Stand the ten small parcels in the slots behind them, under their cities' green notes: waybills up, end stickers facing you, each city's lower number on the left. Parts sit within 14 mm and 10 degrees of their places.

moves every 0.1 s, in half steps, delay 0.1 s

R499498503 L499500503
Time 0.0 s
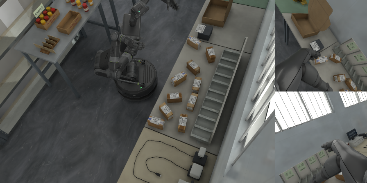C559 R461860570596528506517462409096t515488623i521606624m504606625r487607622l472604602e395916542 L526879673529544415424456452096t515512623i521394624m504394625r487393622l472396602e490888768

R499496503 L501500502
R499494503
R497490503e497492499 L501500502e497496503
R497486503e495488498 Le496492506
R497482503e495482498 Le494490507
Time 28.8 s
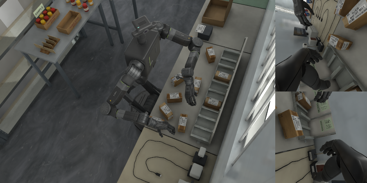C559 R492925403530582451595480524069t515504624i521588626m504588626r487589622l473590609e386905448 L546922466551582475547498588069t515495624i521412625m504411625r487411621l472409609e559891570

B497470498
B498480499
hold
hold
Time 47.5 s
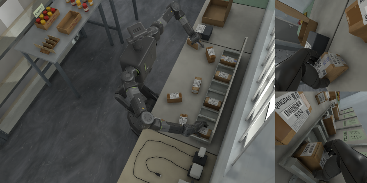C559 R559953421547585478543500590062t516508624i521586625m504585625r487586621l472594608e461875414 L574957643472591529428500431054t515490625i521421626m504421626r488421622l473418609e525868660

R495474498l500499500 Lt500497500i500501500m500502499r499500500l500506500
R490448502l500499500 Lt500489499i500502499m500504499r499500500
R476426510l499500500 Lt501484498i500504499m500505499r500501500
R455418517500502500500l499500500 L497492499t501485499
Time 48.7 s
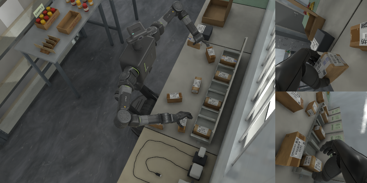C559 R527929431548583472563490577069t515505624i521589625m504589625r488590621l473591609e421855410 L573944630465591521448500415051t516489624i521422625m504423625r488422622l473427609e534866653

R477474477511530491500 L502484434500462500500
R490478472509528492500 L500486430501460502500t498486499
R499484472506520493500 L500486430501460502500
L502486429498460501500
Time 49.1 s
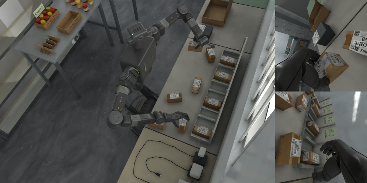C559 R523925427547582468575481563069t515505624i521589625m504589625r488590621l473591609e412861411 L573941616461591512472501404052t516489625i521422625m504423625r488422622l473427609e544866643

R501496493500504500500 L500486430498460501500e542490445
L501488432500460500500e538484447
L501486432500460500500e532498449
L499486433500460500500
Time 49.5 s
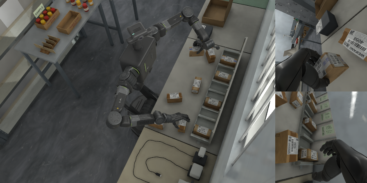C559 R523924425546582467577481560069t515505624i521589625m504589625r488590621l473591609e411861411 L574939601459591500501500400052t515489625i521423625m504423625r488422622l473427609e552865632

L497486434500460500500
L499488433500460500500
L498486431498460501500
L498486431498460501500
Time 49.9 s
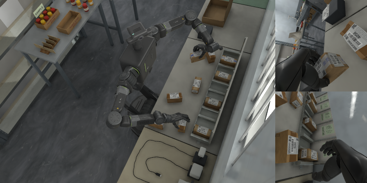C559 R523924425546582467577481560069t515505624i521589625m504589625r488590621l473591609e411861411 L574937586461591489529501404052t515489625i521423625m504423625r488422622l473427609e556866624

L498486431500460500500
L498486431500460500500
L497486432497460499500
L497486434497460499500
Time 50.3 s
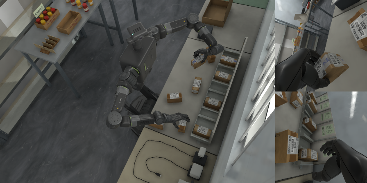C559 R523924425546582467577481560069t515505624i521589625m504589625r488590621l473591609e411861411 L574934571466591478555501417052t515489625i521423625m504423625r488422622l473427609e559868617

L497486434500460500500
L497486432500460500500
L497486432498460501500i499506500r501502499
L497486432498460501500e505496481
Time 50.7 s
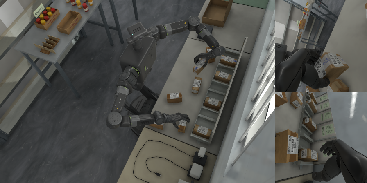C559 R523924425546582467577481561069t515505624i521589625m504589625r488590621l473591609e411861411 L573932556474591469577501436052t515489625i521423625m504423625r488422622l473427609e561868611

L497486432499460498500e505494481
L497486432499460498500e504496483
L497486434498460501500
L497486432498460501500
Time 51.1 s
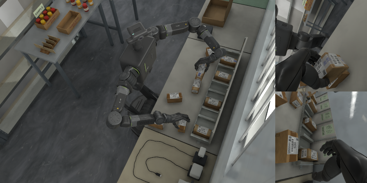C559 R523924425546582467577481561069t515505624i521589625m504589625r488590621l473591609e411861411 L573930542484591463592500461052t515489625i521422626m504423625r488423621l473427609e562868607

L497484432500462500500
L494486431499460498500
L495486433499460498500
L497484432497460499500
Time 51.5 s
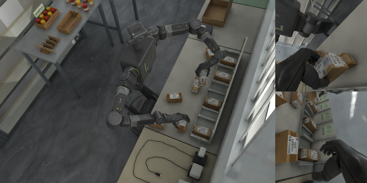C559 R523924425546582467577481561069t515505624i521589625m504589625r488590621l473591609e411861411 L573928527495592460599500488052t515489625i521422626m504423625r488423621l473427609e562868603

L497484432498460501500
L495486433498460501500
L496486430499460498500
L496486430499460498500
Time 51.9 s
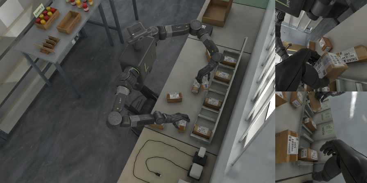C559 R523924425546582467577481560069t515505624i521589625m504589625r488590621l473591609e411861411 L573925512507592460598501517052t515489625i521422626m504423625r488423621l473427609e563867599

L497486432497460499500e504482470
L497486432497460499500
L496484430499460498500
L494486431500460500500
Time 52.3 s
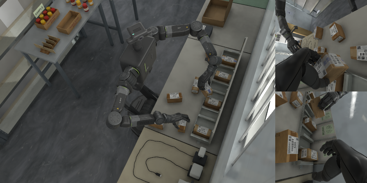C559 R523924425546582467577481560069t515505624i521589625m504589625r488590621l473591609e411861411 L573923495519591465588500548052t515489625i521422626m504423625r488423621l473427609e563863592

L496484430498460501500
L498486431497460499500
L498488431499460498500
L498492431499462498500
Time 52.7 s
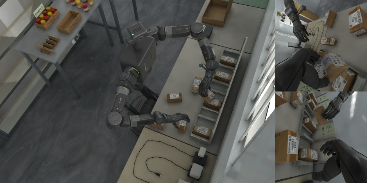C559 R523924425546582467577481560069t515505624i521589625m504589625r488590621l473591609e411861411 L573921482528591470573500569052t515489625i521422626m504423625r488423621l473427609e563857582

L500500430499462498500
L503516431499462498500
L507534436500466500500
L513560455500476500500t500486499i500506499m500506499r500501500
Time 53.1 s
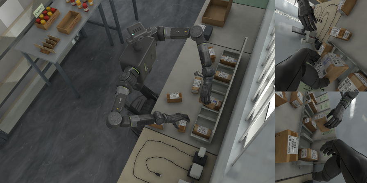C559 R523924425546582467577481560069t515505624i521589625m504589625r488590621l473591609e411861411 L574924465535592480550500587052t515489625i521422626m504423625r488423621l473427609e559852566

L517578473499486498500
L518576490
L513556499
L505528502
